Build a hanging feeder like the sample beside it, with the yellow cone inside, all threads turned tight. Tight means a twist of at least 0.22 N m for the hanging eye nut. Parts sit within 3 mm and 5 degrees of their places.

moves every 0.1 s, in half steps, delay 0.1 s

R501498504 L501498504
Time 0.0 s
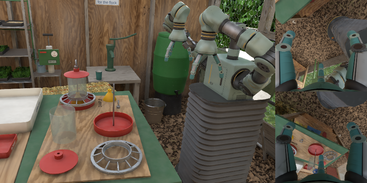C522 R552574559500600500525500403142t500418647i571541647m429541647e553536626 L572576495500600500475500597142t500582647i571459647m429459647e622546455

R501494504 L501494504
R501484504e499488498 L501484504e496488501
R503470503e499474498 L503468503e496472501
R503452503e499456498 L503450503e498454501
R503436503e501444497 L503436503e499440503
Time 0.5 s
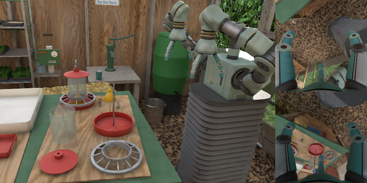C522 R552571559500600500525500403142t500418647i571541647m429541647e554533626 L572573495500600500475500597142t500582647i571459647m429459647e622543455

R503430503e503436497 L503428503e498434505
R501428504e503436497 L501428502e498434505
R501434502e501438497 L501432502e497438503
R501436502e499440498 L501436502e496440501
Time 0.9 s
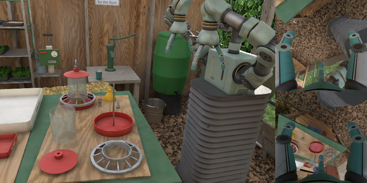C522 R552561559500600500525500403142t500418647i571541647m429541647e554523626 L572563495500600500475500597142t500582647i571459647m429459647e622533456

R501438502e497442497 L501438504e496440499
R503436503e497440499 L501438504e496440501
R503438503e497442499 L501440504e496440499
R503438503e497440499 L503436503e496440501
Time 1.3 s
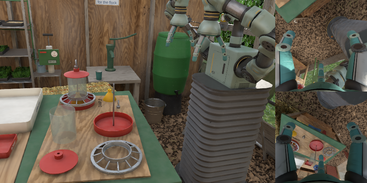C522 R552552559500600500525500403142t500418647i571541647m429541647e554514626 L572554495500600500475500597142t500582647i571459647m429459647e622524456

R501438504e497442499 L503436503e496440501
R501440504e497442499 L503438503e496442501
R501444504e496446499 L501444504e496446499
R501454504e489454499 L501454504e494454494
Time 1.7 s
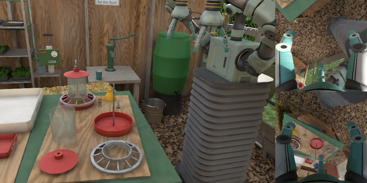C522 R552543559500600500525500403142t500418647i571541647m429541647e554505626 L572545495500600500475500597142t500582647i571459647m429459647e622515456

Re491470499 L501470504
hold
hold
R503496503
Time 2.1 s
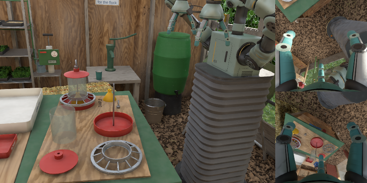C522 R552538559500600500525500403142t500418647i571541647m429541647e553501626 L572540495500600500475500597142t500582647i571459647m429459647e622511455

hold
hold
R503496503
hold
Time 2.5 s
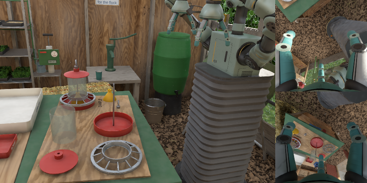C522 R552538559500600500525500403142t500418647i571541647m429541647e554501626 L572540495500600500475500597142t500582647i571459647m429459647e622511455

B496504499
B487512495
B476522491
B466531487
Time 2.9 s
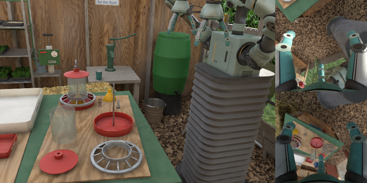C522 R553539559501600500524500403142t500418647i571541647m429541647e560501624 L573540495501600500476500597142t500582647i571459647m429459647e626511453

B458539486
B453544484
B452545483
B454543483
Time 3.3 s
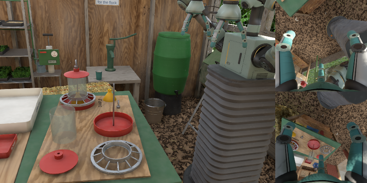C522 R576538550500600500520500402142t500418647i571541647m429541647e583501616 L593540485500600500480500598142t500582647i571459647m429459647e642511442

B458539484
B465533487
B474524490
B485514495
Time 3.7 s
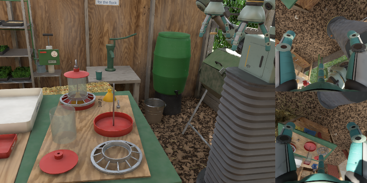C522 R593538542500600500516500401142t500418647i571541647m429541647e601501609 L607540476500600501484499599142t500582647i571459647m429459647e653511433

B495507498
B502507500
B505514500
B507523500
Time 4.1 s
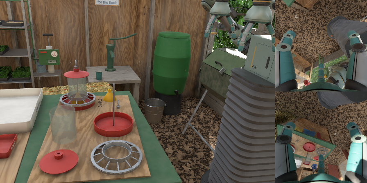C522 R595538541500600500515500401142t500418647i571541647m429541647e603501605 L609540475500600500485500599142t500582647i571459647m429459647e654511429

B510533500
B512541500
B513548500
B515553500
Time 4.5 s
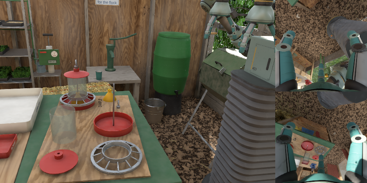C522 R594538526500600500515500401142t500418647i571541647m429541647e601501589 L607540460500600500485500599142t500582647i571459647m429459647e653511413

B517558500
B518561500
B519564500
B519565500
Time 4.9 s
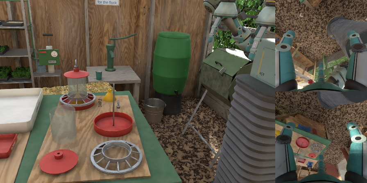C522 R590538502500600500515500401142t500418647i571541647m429541647e598501564 L604540436500600500485500599142t500582647i571459647m429459647e649511388

B519566500
B518565501
B518563501
B517559500
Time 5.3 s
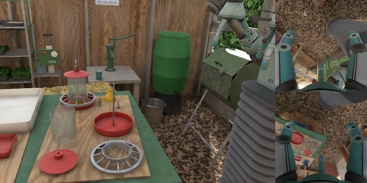C522 R587538473500600500515500401142t500418647i571541647m429541647e594501537 L601540408500600501484499599142t500582647i571459647m429459647e646511361

B516554500
B515548500
B513542500
B510534500
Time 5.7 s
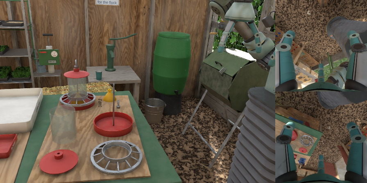C522 R584538452500600500515500401142t500418647i571541647m429541647e591501517 L597540386500600501484499599142t500582647i571459647m429459647e642511340

B507526500
B505518500
B503510500
B504503500
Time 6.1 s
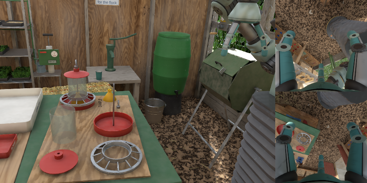C522 R583538441500600500515500401142t500418647i571541647m429541647e590501509 L596540376500600501484499599142t500582647i571459647m429459647e641511332

B510500500
B520501500
B529503500
B538504499
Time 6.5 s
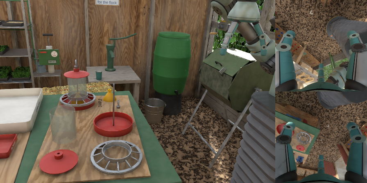C522 R579538442500600500515500401142t500418647i571541647m429541647e584501506 L593539376500600500485500599142t500582647i571459647m429459647e635511330

B545505499
B550505500
B552505500
B553505500
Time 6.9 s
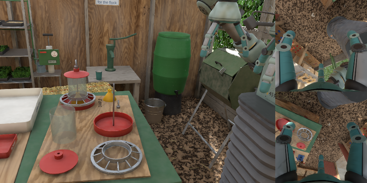C522 R559538435500600500515500401142t500418647i571541647m429541647e565501501 L573541369500600501484499599142t500582647i571459647m429459647e616511325

B552505499
B549504500
B544504500
B538504500
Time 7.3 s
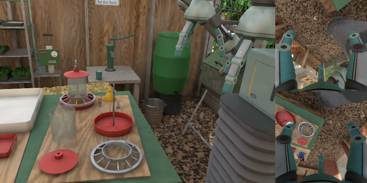C522 R539538431500600500515500401142t500418647i571541647m429541647e546501497 L553540365500600500485500599142t500582647i571459647m429459647e597511320

B530503500
B521502500
B511501500
hold
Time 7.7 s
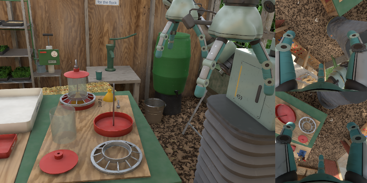C522 R528538428501600500515500401142t500418647i571541647m429541647e537501495 L542540362500600501485500599142t500582647i571459647m429459647e588511318

hold
hold
hold
hold
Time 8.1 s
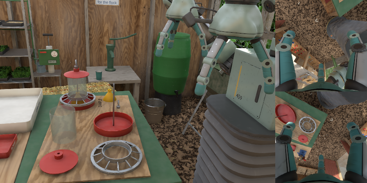C522 R530538428500600500515500401142t500418647i571541647m429541647e537501495 L543540363500600500485500599142t500582647i571459647m429459647e588511318

hold
hold
hold
hold
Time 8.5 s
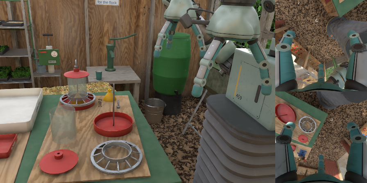C522 R528538428500600500515500401142t500418647i571541647m429541647e537501495 L542540362500600500485500599142t500582647i571459647m429459647e588511318

R500504517501502502500t500505500i496498500m504498500
R488514534503504501500t500512500i490494500m510494500
R470532567506508504500t500511500i490494500m510494500
R457546597508512506500t500509499i491495499m509495499
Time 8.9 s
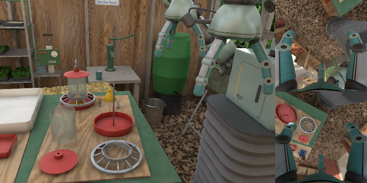C522 R528539430500600501514501401131t500427647i564537647m436537647e536502498 L543540362500600500485500599142t500582647i571459647m429459647e588511318

R449556621511514507500t500506500i491495500m509495500 L499498504
R445562635513516508500t500505500i490494500m510494500
R443566640513518508500t500506500i490494500m510494500
R441568643514518510500t500507500i490494500m510494500
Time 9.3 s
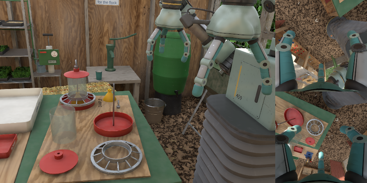C522 R520548448496600506507507400108t500435647i552530647m448530647e535507513 L542540363500600500485500599142t500582647i571459647m429459647e588511318

R441568643514518510500t500508500i490494500m510494500
R441568643512518511500t500508500i490494500m510494500
R441568643512518511500t500508500i490494500m510494500
R440568644512518511500t500508500i490494500m510494500
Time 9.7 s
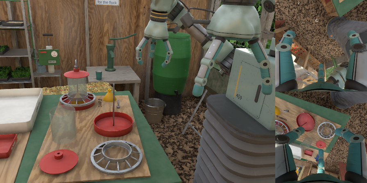C522 R510558469492599514497513401083t500445647i540523647m460523647e537513530 L542540363500600500485500599142t500582647i571459647m429459647e588511318

R440568644513516513500t500509500i491495500m509495500
R441568641513516513500t500511500i495497500m505497500
R441568641513516513500t500512500i496498500m504498500
R441568641513518513500t500508500i499499500m501499500
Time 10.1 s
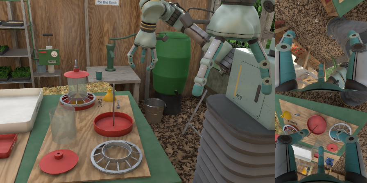C522 R501569491488597520487519403061t500457647i531518647m469518647e541520543 L542540363500600500485500599142t500582647i571459647m429459647e588511318

R441568641513518513500t500506499i489494497m511494497
R441568641513518513500t500503500i499500500m501500500
R441568641511516513500t500507499i493496498m507496498
R441568641512516515500t500502500i504502501m496502501
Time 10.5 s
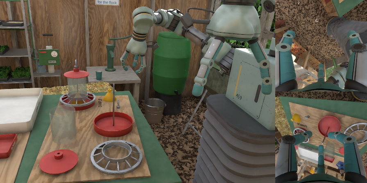C522 R492580513485595528477524406048t500465646i526515646m474515646e545528553 L542540363500600500485500599142t500582647i571459647m429459647e588511318

R441568641512516515500
R441568641512516515500
R441566641512516515500
R441566641512516515500i501501500m499501500
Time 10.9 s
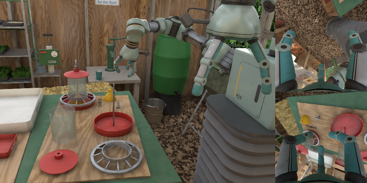C522 R482590534481592534467527409050t500466646i528516646m472516646e548537561 L542540363500600500485500599142t500582647i571459647m429459647e588511318

R441568641512516515500
R441568641510516518500
R441568641510516518500e500550513
R441566641510516518500e493546505
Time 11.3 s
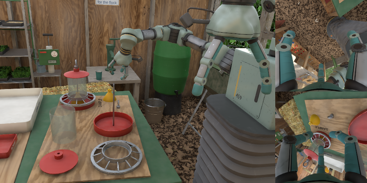C522 R473601556477588541458529414052t500466646i529517646m471517647e550545564 L542540363500600500485500599142t500582647i571459647m429459647e588511318

R442570638510516518500
R444574632510514516500
R454582611507512514500
R464586585506508513500
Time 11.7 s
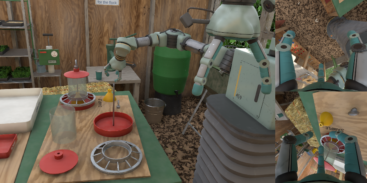C522 R464612578474584547448529419052t500466646i529517646m471517647e547552564 L542540363500600500485500599142t500582647i571459647m429459647e588511318

R477578550
R489560523
R498536507
hold
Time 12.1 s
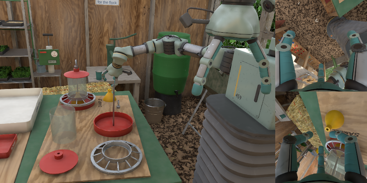C522 R460624586472582550445529422052t500466646i529517646m471517647e545559563 L542540363500600500485500599142t500582647i571459647m429459647e588511318

hold
hold
hold
hold
hold
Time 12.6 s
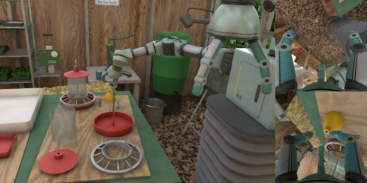C522 R460625587471582550445529422052t500466646i529517646m471517647e545559563 L542540363500600500485500599142t500582647i571459647m429459647e588511318

R503494497
R505492496
hold
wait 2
R502506495
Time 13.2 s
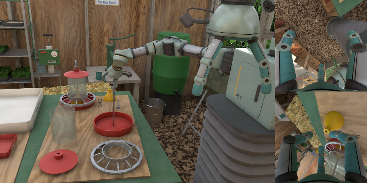C522 R460625586471582550445529422052t500466646i529517646m471517647e546559563 L542540363500600500485500599142t500582647i571459647m429459647e588511318

R500520494500502500500
R500538494
R500554494
R501558496
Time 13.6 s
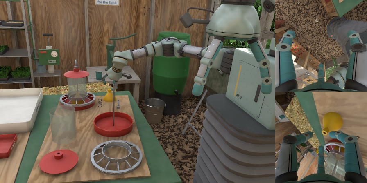C522 R460630586472582550444529422052t500466646i529517646m471517647e544561562 L542540363500600500485500599142t500582647i571459647m429459647e588511318

R501556496
R501544497
R504530499
R504516499
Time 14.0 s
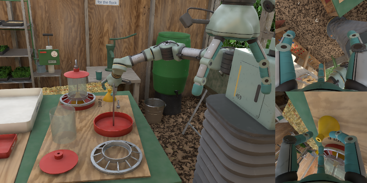C522 R459638586472582550444529422052t500466646i529517646m471517647e543566560 L542540363500600500485500599142t500582647i571459647m429459647e588511318

hold
hold
hold
hold
Rt500513501m508495501
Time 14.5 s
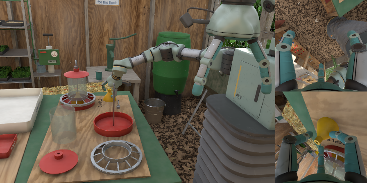C522 R460639585472582550444529422052t500466646i529517646m471517647e543566560 L542540363500600500485500599142t500582647i571459647m429459647e588511318

hold
Rt500514500m509495501
Rm509495499
Rm507496499
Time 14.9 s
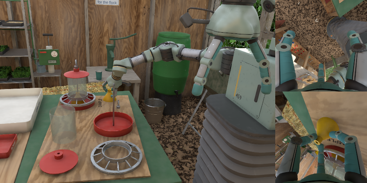C522 R460639585472582550444529422034t500482647i529517646m480511648e543566560 L542540363500600500485500599142t500582647i571459647m429459647e588511318

Rm505497499
Rt500502499m507495498
Rt500503499m509494497
Rt500504498m511492496
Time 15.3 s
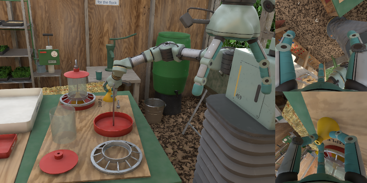C522 R460639585472582550444529422032t500481647i529517646m484510647e543566560 L542540363500600500485500599142t500582647i571459647m429459647e588511318

Rt500505498m512492495
Rt500507497m511491494
Rt500508496m510491493
hold
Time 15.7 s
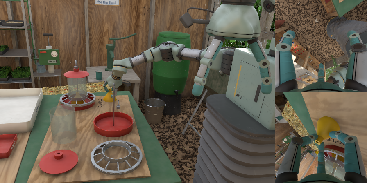C522 R460639585472582550444529422031t500481647i529517646m486509647e543566560 L542540363500600500485500599142t500582647i571459647m429459647e588511318

hold
R504480499
R505460496
R507424483499490496500
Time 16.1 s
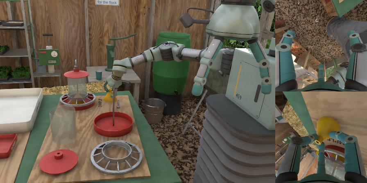C522 R460637585472582550444529422030t500481646i529517646m487510646e543565561 L542540363500600500485500599142t500582647i571459647m429459647e588511318

R511396464495480493500e516442516
R516376437492464488500
R521370414488452485500
R527372400488440483500
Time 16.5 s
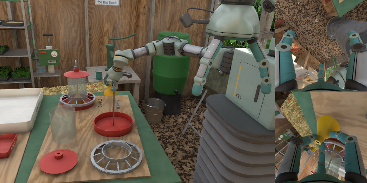C522 R461622578469585543457528414030t500481646i529517646m487510646e548556564 L542540363500600500485500599142t500582647i571459647m429459647e588511318

R527374389488434483500
R527378387489430487500
R526378385490428489500
R527378387491428493500
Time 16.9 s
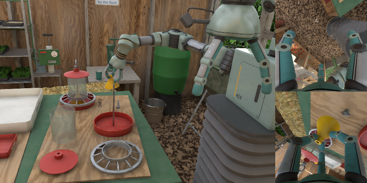C522 R464604561464590526492525403030t500481646i529517646m487510646e553548568 L542540363500600500485500599142t500582647i571459647m429459647e588511318

R529378386492428496500
R529380386492428501500
R530380384493428505500
R529386382494426508500e506460494
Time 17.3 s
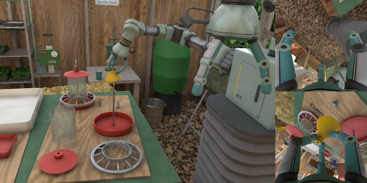C522 R468586543458591507528521406030t500481646i529517646m487510646e556543568 L542540363500600500485500599142t500582647i571459647m429459647e588511318

R531396375494424513500
R532422366495422516500
R533452357496424518500
R533490362496430520500
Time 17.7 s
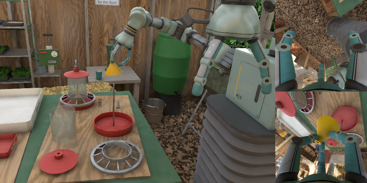C522 R471573523453587487561522424030t500481646i529517646m487511646e557539568 L542540363500600500485500599142t500582647i571459647m429459647e588511318

R529516376498440520500
R524532409497456516500
R516532442498472511500
R511522471
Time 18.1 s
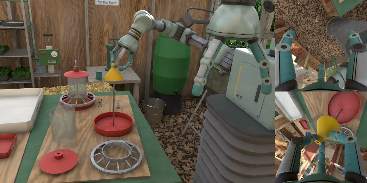C522 R475576507451583474577528443030t500481646i529517646m487511646e556542568 L542540363500600500485500599142t500582647i571459647m429459647e588511318

hold
hold
hold
R502498499
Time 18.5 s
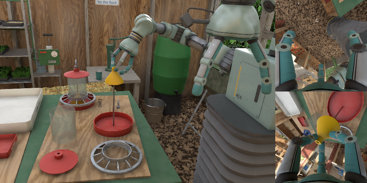C522 R475578505450582472578529445030t500481646i529517646m487511646e556543568 L542540363500600500485500599142t500582647i571459647m429459647e588511318

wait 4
R503498501
hold
hold
R500510500
R500524500
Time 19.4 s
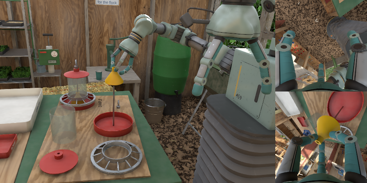C522 R475578505450582472578529445030t500481646i529517646m487511646e556543568 L542540363500600500485500599142t500582647i571459647m429459647e588511318

R500548500
R502564499e499520504
R504570499
R502568499
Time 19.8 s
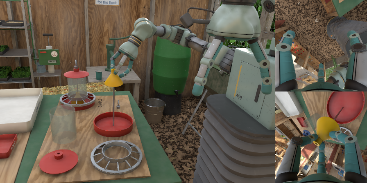C522 R474583505449581472578529445031t500480647i529517646m485509646e556546569 L542540363500600500485500599142t500582647i571459647m429459647e588511318

R503574501t500505500m500501502
R499580503t500510499m504504502
R496580501t500516497m514504499
R498580501t500520494m521501495
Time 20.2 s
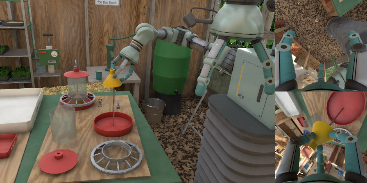C522 R475588505447580471577531445048t500472650i530518646m470513651e557548570 L543540362500600500485500599142t500582647i571459647m429459647e587511318

R503584501t500525491
R503598501t500528487m524498494
R502622499
R491504503500500500500
